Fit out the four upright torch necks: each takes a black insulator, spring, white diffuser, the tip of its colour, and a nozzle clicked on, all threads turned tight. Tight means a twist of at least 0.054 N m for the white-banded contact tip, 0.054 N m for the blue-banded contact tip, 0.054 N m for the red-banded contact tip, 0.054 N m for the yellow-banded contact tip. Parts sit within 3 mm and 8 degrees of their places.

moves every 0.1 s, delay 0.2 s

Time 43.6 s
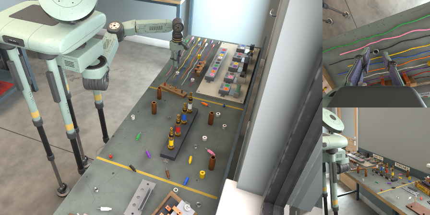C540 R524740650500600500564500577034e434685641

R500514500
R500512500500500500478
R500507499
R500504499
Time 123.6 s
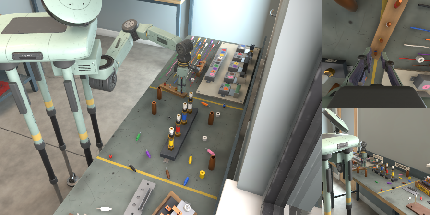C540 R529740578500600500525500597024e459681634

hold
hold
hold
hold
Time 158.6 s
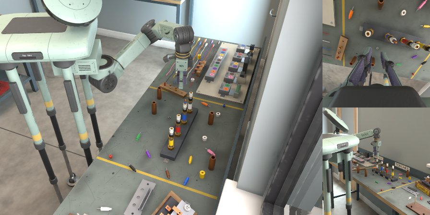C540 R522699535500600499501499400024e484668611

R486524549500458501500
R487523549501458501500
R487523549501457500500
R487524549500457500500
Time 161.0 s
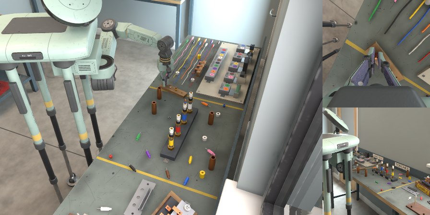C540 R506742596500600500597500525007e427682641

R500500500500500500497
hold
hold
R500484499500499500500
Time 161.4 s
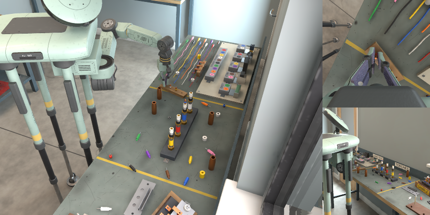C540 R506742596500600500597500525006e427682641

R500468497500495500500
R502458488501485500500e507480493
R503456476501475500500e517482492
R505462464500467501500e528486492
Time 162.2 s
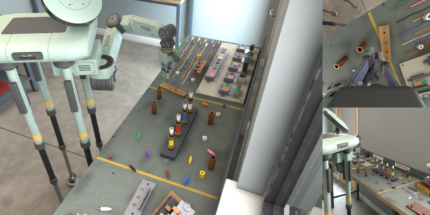C540 R509715573500600501558499582006e442670635

R507485445499459500500e548493478
R507485446500460500500e550496475
R507485446500460500500e550497471
R507486446500460499500e546496467
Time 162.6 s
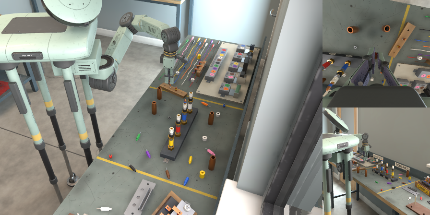C540 R512709549499600501502499600006e463667626

R507486446500460499500e544495463
R506485445499460500500e542496459
R506485445499460500500e539498456
R507485446500460499500e535498453
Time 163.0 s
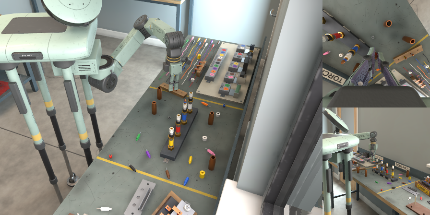C540 R515703529499600501453499588006e483664610

R507486447500460499500e529496452
R507488444499460499500e523492450
R506493448499464500500e513486453
R505502460500474500500e510494465
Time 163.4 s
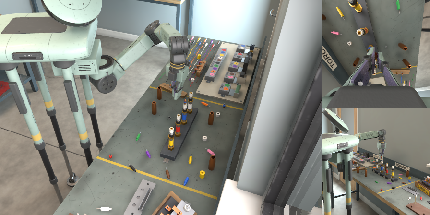C540 R518697502499600500409499541006e496662588

R503510475500484499500e512507479
R502510488e509510492
R501504497499498500500
hold
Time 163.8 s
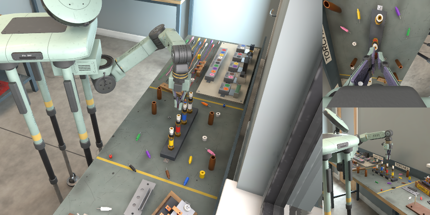C540 R519699493500600501402499522006e501662577

hold
R501506501
R501513501499500499500
R501516501
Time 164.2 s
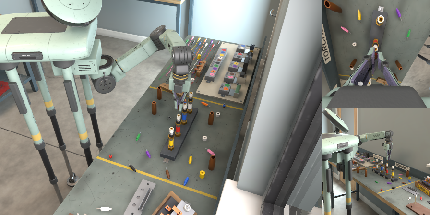C540 R519700493500600500402499521006e501663578

R500516501500500500500
R500513500
R500510500
R500505500
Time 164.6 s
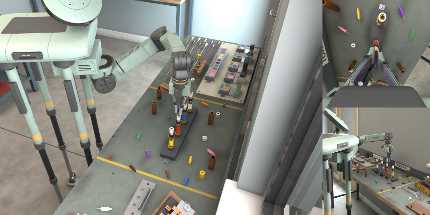C540 R520707493500600500402500521006e502665579

hold
hold
R500502500500524500500
R501502500500549500500e512522497
R501502501500560500500
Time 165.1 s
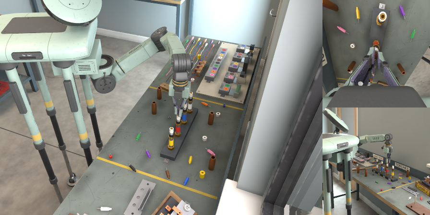C540 R520708493500600500406500534006e503667579

R501502501500560500500
R501502500500560500500e507513497
R501502500500561500500e504508498
R501502500500561500500e500501500
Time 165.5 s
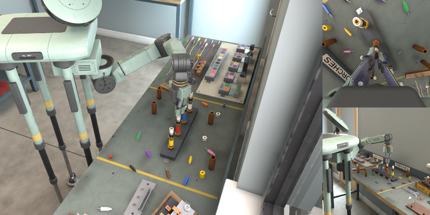C540 R520708493500600500455500589006e507675578

R501502500500560500500
R501502500500561500500e501502500
R501502500500560500500e500499500
R501502500500560500500e499498501
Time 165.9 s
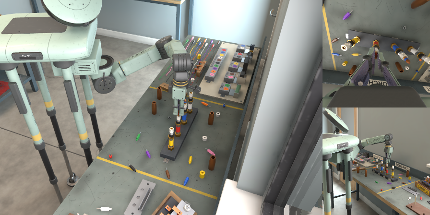C540 R520708493500600500552500586006e508677578

R501502499500562500500e501503499
R501502499500560500500e501502499
R500502499500560500500e500499500
R500502499500560500500e500500500
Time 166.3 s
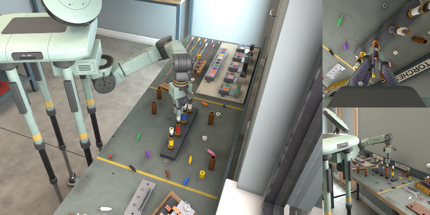C540 R520708493500600500597500525006e508677577

R500502499500561500500e499498501
R500502499500560500500e501502499
R500502500500561500500e500500500
R500502500500560500500e501502500
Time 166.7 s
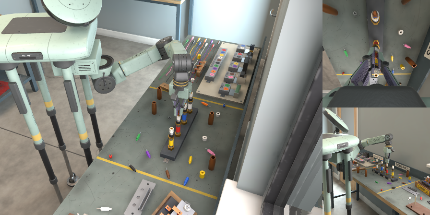C540 R520708493500600500573500432006e508676577

R500502500500561500500e500499500
R500502500500561500500e501503499
R500502500500560500500e500501500
R500502500500561500500e500500500
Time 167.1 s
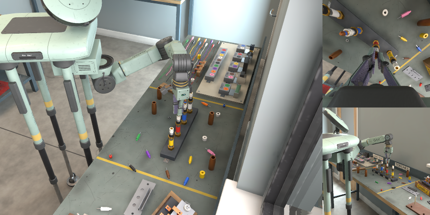C540 R520708493500600500495500400006e508676577

R500502500500560500500e500500501
R500502500500560500500
R500502501500557500500
R500502500500536500500
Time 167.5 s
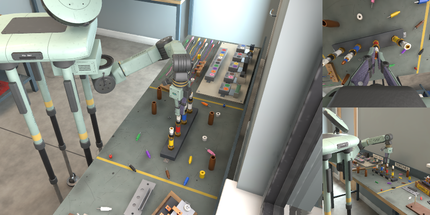C540 R520708493500600500419500441006e508678577

R500502500500514500500
hold
hold
R500502500500500500512
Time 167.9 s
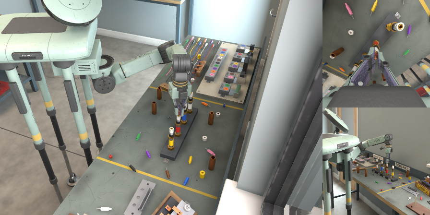C540 R520708493500600500405500470006e510681576

hold
hold
hold
R500500500500496500500
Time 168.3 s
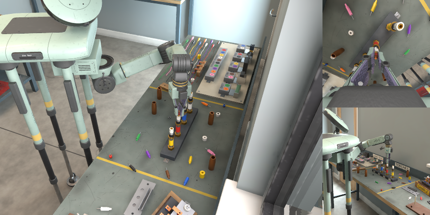C540 R520708493500600500405500470014e510681576

R500500500500475500500
R501500500500453500500
R501499500500442500500e489476506
R500499499500440500500
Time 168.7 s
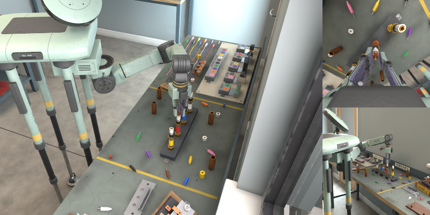C540 R520708493500600500415500447018e508678577

R500499499500440500500
R501500500500442500500
R501500500500440500500e495491502
R501500500500441500500e500501501
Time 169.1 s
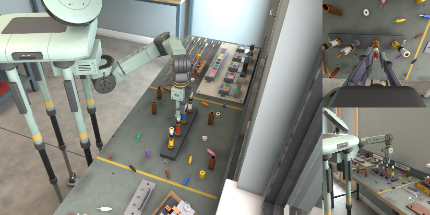C540 R520708492500600500487500401018e503668579

R501500500500440500500e501502501
R501500501500440500500e501503501
R500500501500440500500e500501502
R500500501500441500500e499499502
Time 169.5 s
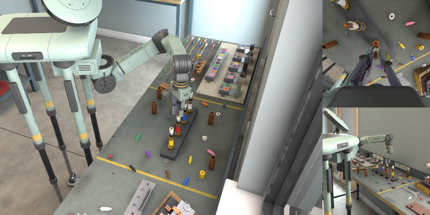C540 R520708493500600500576500435018e503668579

R500500501500441500500e500500501
R500500501500441500500e500501501
R500500500500439500500e500501500
R500500500500440500500e501501500
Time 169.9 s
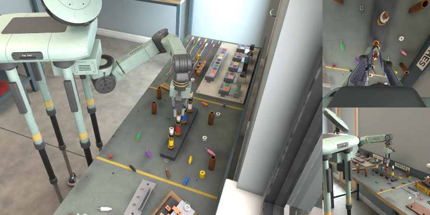C540 R520708493500600500599500517018e503668579

R500500501500441500500e499498501
R500500501500440500500e500500501
R499500500500441500500e498498500
R499500500500441500500e499499500
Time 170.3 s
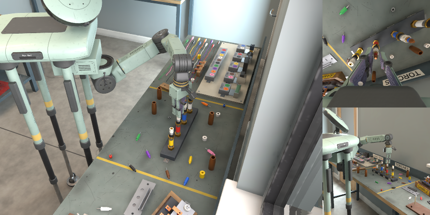C540 R520708493500600500558500581018e503668580

R499500500500440500500e502503499
R499499500500440500500e500499499
R499500500500440500500e500499499
R499500500500439500500e499498499
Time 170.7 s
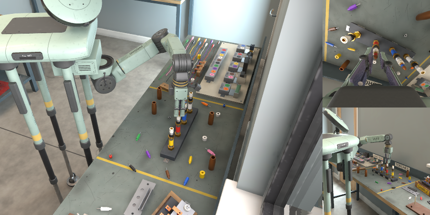C540 R520708493500600500475500597018e503668580

R500500499500441500500e499498500
R500500499500444500489
R500500499500462501500e495490500
R499500500500483501500
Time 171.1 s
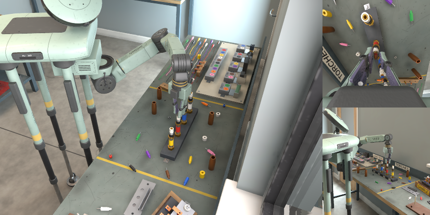C540 R520708493500600500405500532016e502665580

R500500500500494500500
R500500500
hold
R500500500500500500497
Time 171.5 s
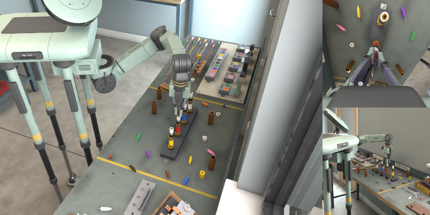C540 R520708493500600500401500516007e501664580

R500500500500504500500
R500500500500525500500
R500500500500547500500e512521498
R501500501500558500500
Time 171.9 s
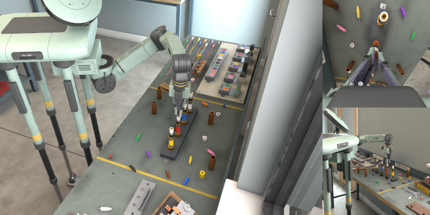C540 R520708493500600500405500531006e502666580

R501500501500560500500
R501500500500560500500
R501500500500560500500e505510498
R501500500499561500500e503507499
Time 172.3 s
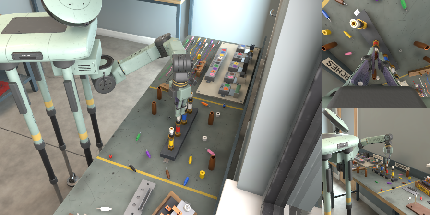C540 R520708493500600500472500596006e507675578

R501500500499561500500e500501501
R501500500500560500500e499498500
R501500500500559500500e500500500
R501500500500560500500e499498500
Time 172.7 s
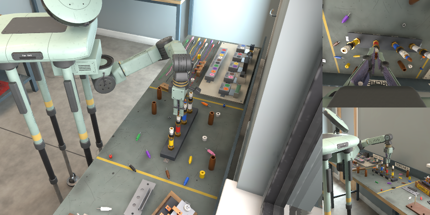C540 R520708493500600500549500587006e507676578

R501500499500559500500e501502499
R500500499500559500500e500500499
R500500499500560500500e501501499
R500500499500560500500e499498500
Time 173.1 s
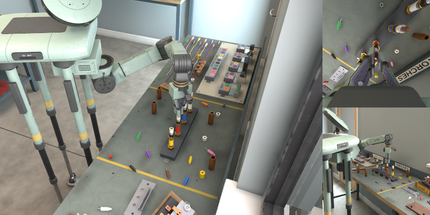C540 R520708493500600500599500516006e508676577

R500500499500561500500e501502499
R500500500500559500500e500500500
R500500500500561500500e500500500
R500500500500561500500e500500500
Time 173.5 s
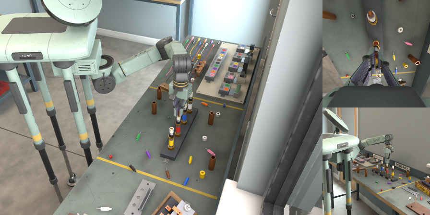C540 R520708493500600500575500434006e508677577

R500500500500561500500e499498501
R500500500500560500500e500499500
R500500500500560500500e500500500
R500500500500560500500e501502499
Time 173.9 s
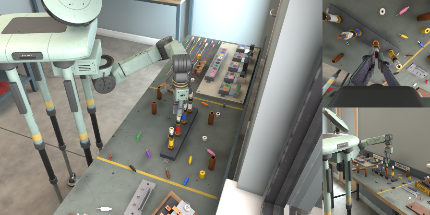C540 R520708493500600500496500400006e508676577

R500500500500560500500e499498501
R500500500500560500500e501502500
R500500501500557500500
R500500500500535500500
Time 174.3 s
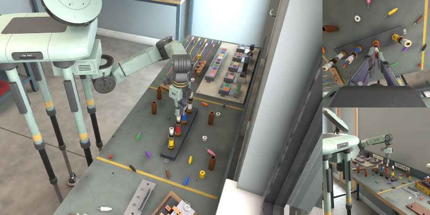C540 R520708493500600500414500449006e508677577

hold
hold
hold
R500500500500500500512
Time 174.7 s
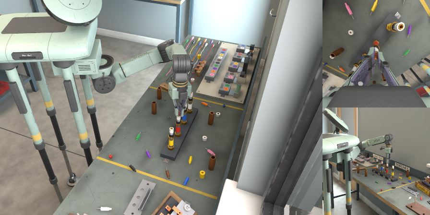C540 R520708493500600500405500469006e509680576

hold
hold
hold
hold
hold
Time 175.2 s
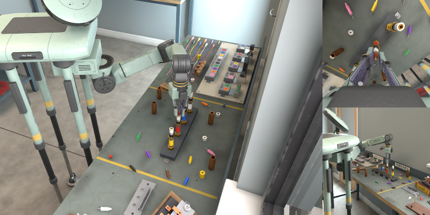C540 R520708493500600500405500469018e509680576

R500500500500487500500
R501500500500463500500
R501500499500447500500
R500500499500442500500e488476505
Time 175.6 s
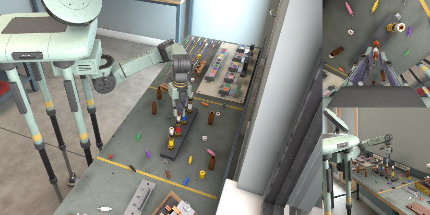C540 R520708493500600500411500455018e508677577

R500500500500441500500
R501499501500440500500e490483504
R501499500500440500500e496492501
R501500500500440500500e500499500
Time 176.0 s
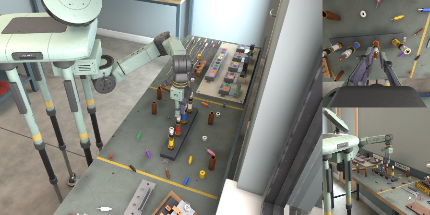C540 R520708493500600500476500403018e503668579

R501500500500441500500e500501501
R501500500500441500500e500502502
R501500500500440500500e501502501
R500500501500441500500e499499501
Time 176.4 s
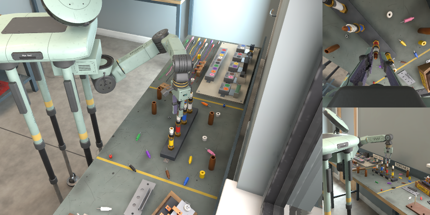C540 R520708493500600500569500428018e503668579

R500500501500440500500e500501501
R500500501500440500500e498497501
R500500500500440500500e500499500
R500500501500440500500e502503500
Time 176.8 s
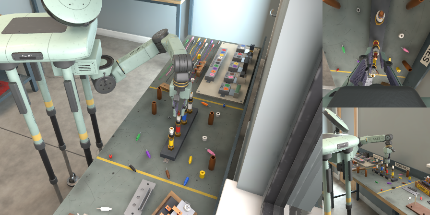C540 R520708493500600500600500496018e503668579

R500500501500440500500e500500500
R500500501500440500500e500501500
R499499500500440500500e499498500
R499500500500441500500e499498500
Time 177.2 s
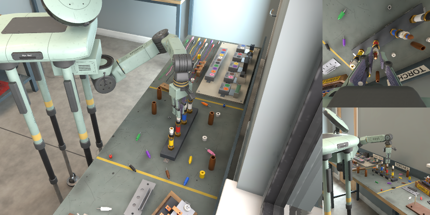C540 R520708493500600500557500582018e503668580

R499500500500439500500e501502499
R499500500500441500500e500500500
R499500500500441500500e500500499
R499500500500442500500e500499499
